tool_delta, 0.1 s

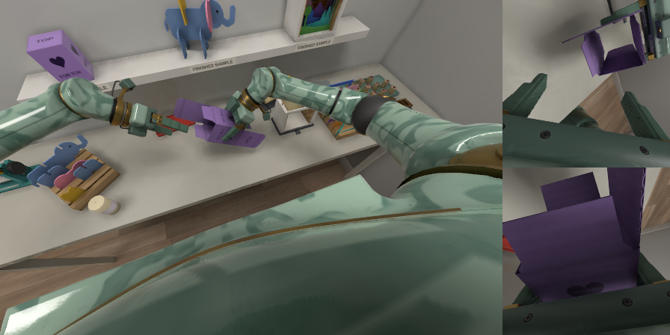R -98 466 395, -69 69 -21, 27 -3 -96, 84. L -234 409 337, 66 73 20, 74 -57 -35, 100. Camera 628, 0 89 45, 100 0 0

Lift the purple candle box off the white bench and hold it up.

R487484499497483494495 L520513479500503471500
